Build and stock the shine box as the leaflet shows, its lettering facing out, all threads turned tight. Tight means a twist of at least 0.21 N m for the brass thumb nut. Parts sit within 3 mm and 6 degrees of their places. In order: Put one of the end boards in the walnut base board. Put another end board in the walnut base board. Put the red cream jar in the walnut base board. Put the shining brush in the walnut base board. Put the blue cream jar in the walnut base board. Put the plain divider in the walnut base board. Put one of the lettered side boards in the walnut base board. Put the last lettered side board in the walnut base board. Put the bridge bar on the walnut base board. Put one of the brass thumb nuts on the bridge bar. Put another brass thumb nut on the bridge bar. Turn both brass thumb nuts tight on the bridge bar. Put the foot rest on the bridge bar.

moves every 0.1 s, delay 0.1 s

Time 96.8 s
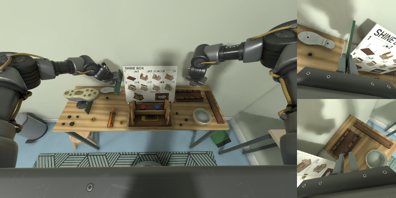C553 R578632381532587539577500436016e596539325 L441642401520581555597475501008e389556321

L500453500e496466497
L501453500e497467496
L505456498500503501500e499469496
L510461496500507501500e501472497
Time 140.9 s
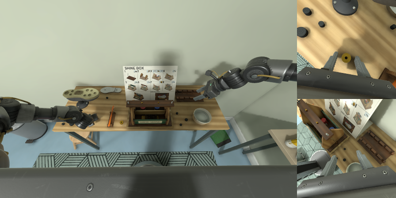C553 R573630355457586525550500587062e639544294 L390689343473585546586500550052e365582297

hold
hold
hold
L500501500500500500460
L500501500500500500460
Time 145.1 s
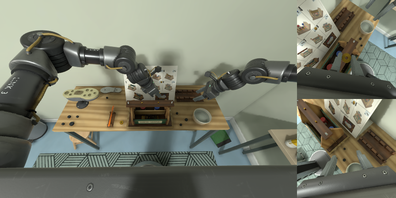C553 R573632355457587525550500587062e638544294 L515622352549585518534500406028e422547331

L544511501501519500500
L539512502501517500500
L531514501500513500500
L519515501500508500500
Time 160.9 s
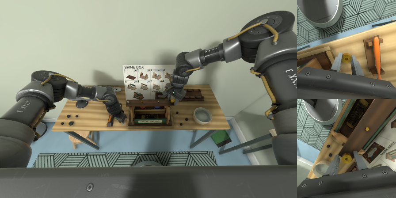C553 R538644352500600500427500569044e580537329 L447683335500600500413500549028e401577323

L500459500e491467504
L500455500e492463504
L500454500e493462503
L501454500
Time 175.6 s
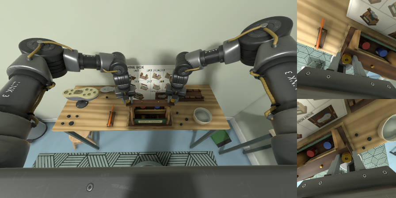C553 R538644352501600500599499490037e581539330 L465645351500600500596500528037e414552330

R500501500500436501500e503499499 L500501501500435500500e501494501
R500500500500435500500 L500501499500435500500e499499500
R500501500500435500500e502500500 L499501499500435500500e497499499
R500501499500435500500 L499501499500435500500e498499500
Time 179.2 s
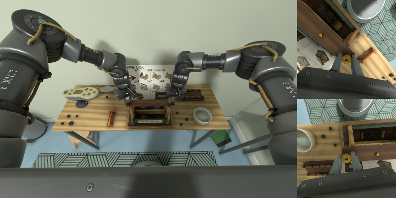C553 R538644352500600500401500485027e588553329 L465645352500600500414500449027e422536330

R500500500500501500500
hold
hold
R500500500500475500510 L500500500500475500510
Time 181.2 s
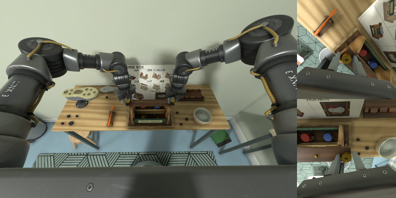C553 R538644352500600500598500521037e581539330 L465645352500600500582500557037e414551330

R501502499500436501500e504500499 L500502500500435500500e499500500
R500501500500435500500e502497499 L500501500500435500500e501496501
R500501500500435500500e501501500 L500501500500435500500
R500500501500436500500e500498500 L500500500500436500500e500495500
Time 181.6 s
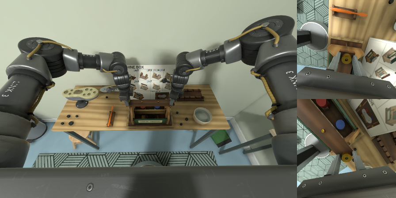C553 R538644352500600500534500594037e582539330 L465644352500600500495500600037e414551330

R500501500500436500500e502496499 L500502499500436500500e500498501
R500501500500435500500e500496499 L500501500500435500500e501495501
R500501499500443500463 L500501500500444500463
R500501500500484500500 L500500500500485500500e501492500
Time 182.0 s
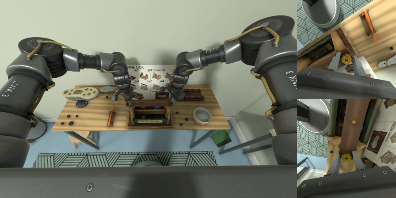C553 R538644352500600501449500586037e582539329 L465644352500600500420500560037e414551330

R500501500500531500500 L500501499500531500500
R500501500500558500500 L500500500500558500500
R500501500500565500500 L500501500500564500500e505483500
R500501500500565500500 L500501500500565500500
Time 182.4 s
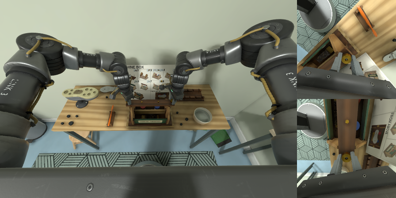C553 R538644352500600500486500599026e583541329 L465644352500600500450500586028e415548330

R500501500500565500500e508508499 L500501500500565500500
R500501500500566500500 L500501500500565500500
R500501500500565500500 L500501500500564500500e510483500
R500501500500564500500 L500500500500565500500
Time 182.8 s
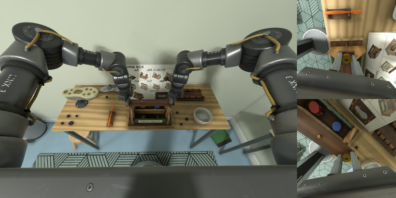C553 R538643352500600500561500580026e586545329 L465644352500600500526500597028e418542330

R500501500500564500500 L500500500500565500500
R500501500500565500500e503505500 L500500500500565500500e503491499
R500501500500565499500e500498500 L500500500500565500500e500499500
R500501500500566499500 L500500500500565500500
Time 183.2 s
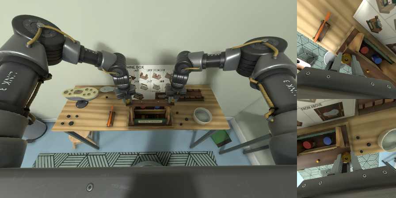C553 R538644352500600500600500492026e587551329 L465645352500600500595500531028e420538330

R500501500500565499500e499496500 L500500500500565500500e500499500
R500501500500565499500 L500500500500565500500
R500500500500565499500e497493501 L500500500500565500500e498496499
R500500500499565499500e498496501 L500500500500566500500e498496499
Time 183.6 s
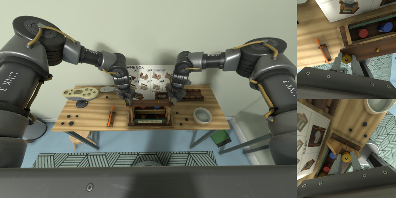C553 R538644352500600500556500417026e588551329 L465645352500600500583500445028e420539330

R500500500499564500500e499494501 L500500500500565500500e497497499
R500500500499565500500e499496501 L500500500500565500500e499495499
R500500500499565500500e500498500 L500500500500565500500e499494499
R500500500499565500500e500497500 L500500500500564500500e497496499
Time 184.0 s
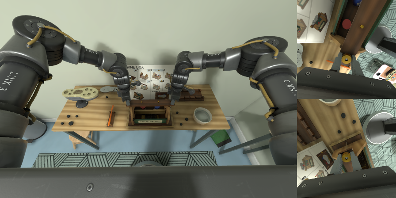C553 R538644352500600500470500405026e588550329 L465645352500600500508500400028e421539330

R500500500499565500500 L500500500500564500500
R500500500499565500500e502502500 L500500500500565500500e501492499
R500500500500560500500e500497500 L500500500500561500500e500493499
R500500500500541500500 L500500500500541500500e505489499
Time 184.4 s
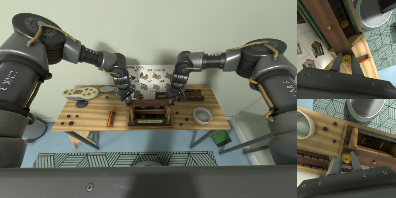C553 R538644352500600500407500463026e588552329 L465645352500600500428500431028e421538330

hold
hold
hold
R500500500500475500511 L500500500500475500510
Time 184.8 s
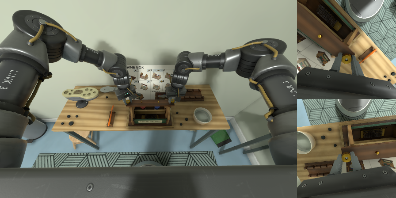C553 R538644352500600500401500487026e588552329 L465645352500600500413500451028e423536330

R500500500500450500500e496484501 L500500500500451500500
R500500500500437500500 L500500500500438500500
R500500500500435500500 L500500500500435500500
R500500500500435500500 L500501499500434500500
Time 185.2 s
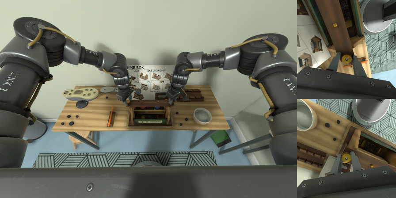C553 R538645352500600500428500430034e587549329 L465645352500600500460500408038e420540331

R500501500500435500500e494482500 L500501499500435500500
R500501499500435500500 L500501500500436500500e492511499
R500501499500435500500 L500502499500435500500
R500500499500436500500 L500501500500435500500
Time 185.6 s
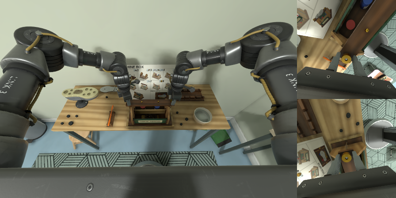C553 R538643352500600500510500400037e584542329 L465644352500600500547500412038e417544330

R501501500500435500500 L500501500500435500500e494508500
R500501500500435500500e496491500 L500501500500436500500
R500501501500435500500e499498500 L500501500500435500500e496506499
R500502499500436500500e503501499 L500502499500435500500e499501500
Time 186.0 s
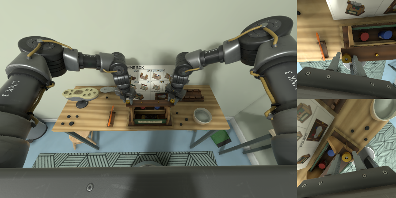C553 R538644352500600500584500445037e581539330 L465645352500600500598500481038e414550330

R500500500500435500500e503496499 L500500500500435501500
R500501500500435500500 L501501499500436501500e501498501
R500501500500435500500e501495499 L500501500500435500500e500498501
R500501500500435500500e503497499 L500501500500435500500e501493501
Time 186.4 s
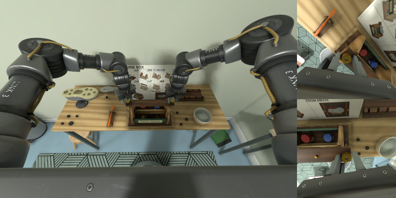C553 R538644352500600501595499531037e581538330 L465644351500600500576500564038e414551330

R500501500499435500500e506501499 L500501500500435500500
R500501500499435500500 L500501500500435500500e499497500
R500501500500435500500e503497499 L500501500500435500500e499498501
R500500500500435501500 L500500500500435500500e500494500
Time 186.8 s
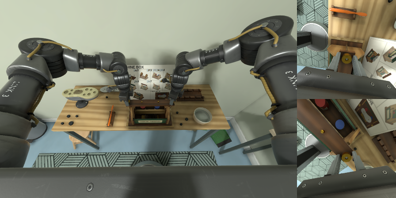C553 R538644352500600500536500593037e581539329 L465645351500600500498500600038e414552330

R500502499500435500500e504501499 L500502499500435500500e499498500
R500500500500435500500 L500500500500435500500e498498500
R500502499500443500463e499496500 L500501500500443500463e500496500
R500500501500485500500 L500501500500485500500
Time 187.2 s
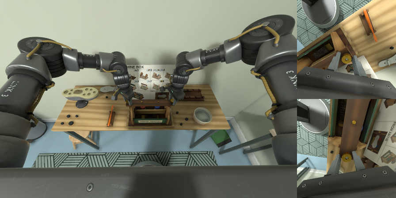C553 R538644352500600501450500587037e581538330 L465644352500600500421500561038e414551330

R500501500500531500500 L500501500500531500500
R501502500500558500500 L500502499500558500500e504485500
R500502500500565500500e508508499 L500502499500565500500
R500502500500566500500 L500502499500565500500
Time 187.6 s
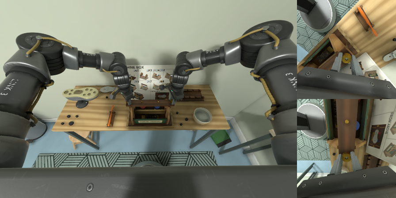C553 R538643352500600501486500599026e583541330 L465644352500600500450500587027e415548331

R500502500500566500500 L500502500500566500500
R500502500500565500500 L500502500500565500500e509483500
R500502500500565500500 L500502500500565500500
R500502500500566500500 L499502500500565501500
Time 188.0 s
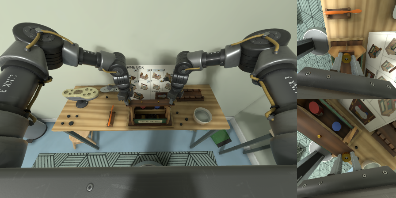C553 R538644352500600500561500579026e586546329 L465644352501600500526500596027e418542331

R500501500500565500500 L499501500500565501500e504489499
R500501499500565500500e504506498 L500501500500565500500
R500501499500565499500e500498500 L500501500500565500500e501498500
R500501499500565499500 L500501500500565500500
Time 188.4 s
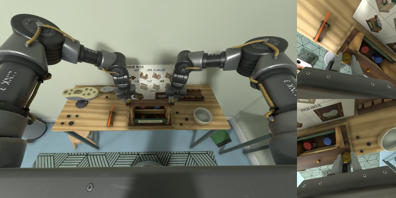C553 R538643352500600500600500501026e588550329 L465644351500600499592500540026e420538330

R500501499500565499500e499495500 L500501500500565500500e498499500
R500501499500565499500e500496499 L500501500500565500500e498499500
R500501499499564499500e498495501 L500501500500565499500
R500501499499564500500e499497500 L500501500500565499500e497497499
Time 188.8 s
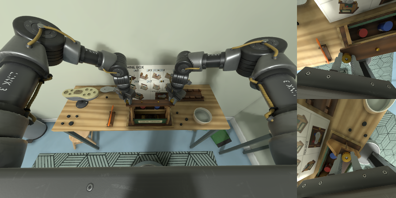C553 R538644352500600500563500423026e588551329 L465645351499600500588500453026e420539330

R500501499499565500500e499498500 L500501500500565500500e496499499
R500501500499566499500e499496499 L500501500500565500500e499500500
R500501500499566500500 L500501500500565500500
R500501500499564500500e499496499 L500501500500565500500e501498500
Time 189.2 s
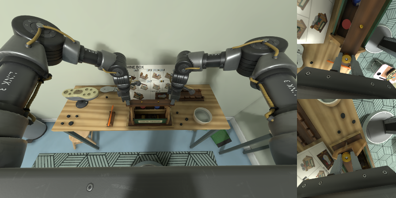C553 R538644352500600500468500405026e588550329 L465644352500600500507500400026e420539330

R500501500499565500500 L500501500500565500500
R500501500500565500500e502502500 L500501500500565500500e501494499
R500501500500561500500 L500501500500561500500e509486499
R500501500500540500500 L500501500500541500500
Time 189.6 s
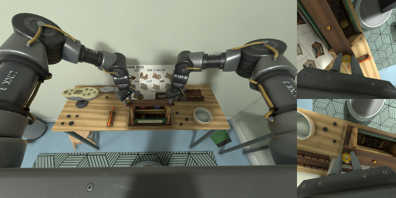C553 R538644352500600500406500465026e588552329 L465644352500600500427500432026e421537330

R500501500500517500500
hold
L500501500500501500500
hold
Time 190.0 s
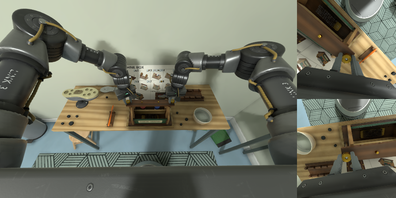C553 R538644352500600500401500489026e588554329 L465645352500600500413500451026e423536330

hold
R500501500499477500511 L500501500500480500511
R500501500499453500500 L500501500500459500500
R500501500500440500500 L500501500500447500500
R500501500500439500500e495484501 L500501500500447500500
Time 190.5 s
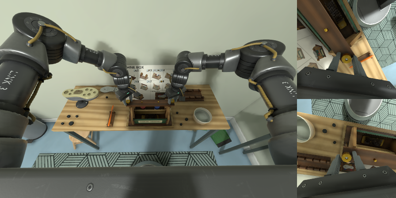C553 R538644352500600500408500460037e588553329 L465645352500600500428500431037e422537330

R500500500500439500500 L500501499500447500500
R500500499500439500500 L500501499500447500500
R500501499500439501500e496485500 L499501500500447500500
R500501500500439501500 L500501500500447500500
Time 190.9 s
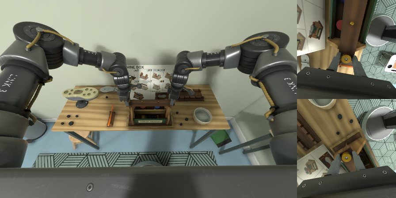C553 R538644352500600500468500405037e586547329 L465645351500600500493500400037e418542331

R500501501500439500500 L500501500500446500500e496505500
R500501500500439500500 L500501500500446500500
R500501500500439500500 L500501500500447500500
R500502499500439500500 L500502499500446500500
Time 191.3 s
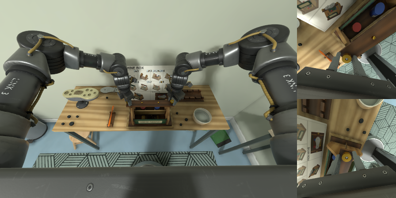C553 R538646352500600500558500419037e583544330 L465646352500600500569500428037e416547331

R500500500500439500500 L500501500500446501500
R500500500500439500500e497493499 L500501500500447501500
R500501500500439501500e499497499 L500501500500447500500e498501500
R500501500500439501500e502498499 L500501500500447500500e498496499
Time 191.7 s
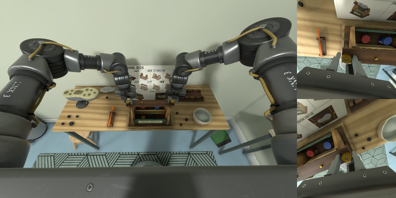C553 R538645352501600500599499490037e581539330 L465645351500600500600500493037e414551330

R500500500500439501500e501496499 L501500501500446500500
R500501499500439500500e501498499 L500502499500446500500e501497501
R500501500500440500500e500499500 L500501500500447500500
R500501500500447500463e501501500 L500500500500453500463
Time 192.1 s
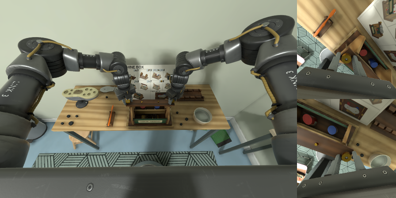C553 R538644352500600500574500567037e582539330 L465644352500600500578500563037e414551330

R500501500500483500500 L500501499500482500500
R500501500500524500500 L500501500500515500500
R500501500500549500500 L500501500500536500500
R500501500500555500500 L500501500500541500500e503485501
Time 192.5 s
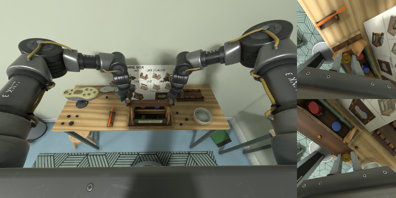C553 R538644352500600500568500573026e583541329 L465645352500600500569500572028e414552330

R500501500500555500500 L500501500500541500500
R500501500500555500500 L500501500500540500500
R500501500500556500500 L500501500500541500500
R500501500500556500500e504505499 L500501499500542500500
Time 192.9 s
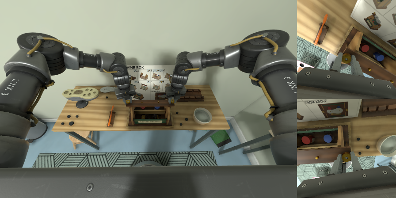C553 R538645352500600500600500506026e585546329 L465645352500600500597500526027e415548331

R500501499500556500500 L500501499500542500500
R500501499500552499500 L500500499500539500500
R500501500500535499500 L500500500500527500500
R500501500500515500500
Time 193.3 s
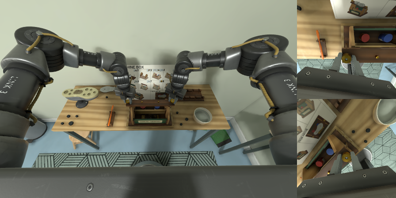C553 R538644352500600500580500440026e587549329 L465645351500600499596500473028e417545330

hold
hold
L500500500500512500500
L500500500500523500500
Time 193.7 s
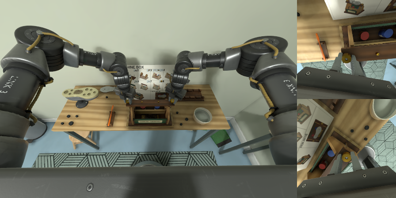C553 R538644352500600500576500435026e587550329 L465645351500600499594500466027e417544331

L500500500500520500500
hold
hold
hold
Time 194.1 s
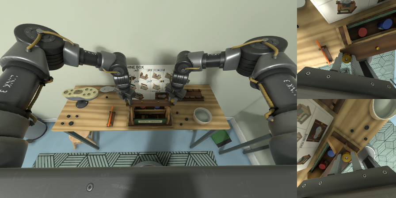C553 R538644352500600500576500435026e587550329 L465645352500600499586500448026e418543331

R500501500500501500516 L500501500501502500516
hold
L500501500500501500500
hold
hold
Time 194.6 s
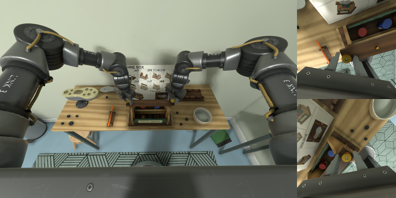C553 R538644352500600500576500435041e587550329 L465645352500600500585500447042e418543331

hold
hold
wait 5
R500496499 L500498499
R500490499 L500493499
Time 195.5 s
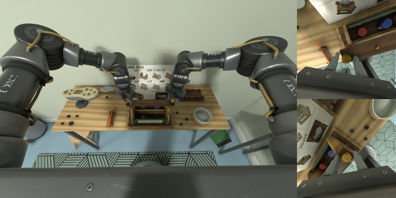C553 R538644352500600500575500434042e587550329 L465645352500600500585500447042e418543331

R500481500e501480499 L500484500e499483498
R501473501e499469498 L500477500e499478497
R506469504502500498500e500465497 L500473500e497474495
R513471508503500496500e504469495 L499475499
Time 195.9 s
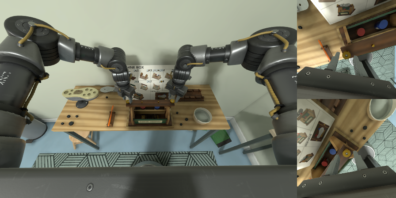C553 R538635352500600500575500434042e588544329 L465638352500600500585500447042e417538330

R523479516506500494500 L500480499
R533490524509499492500 L500488500
R543499531512499490500 L500495501
R548503534514499489500
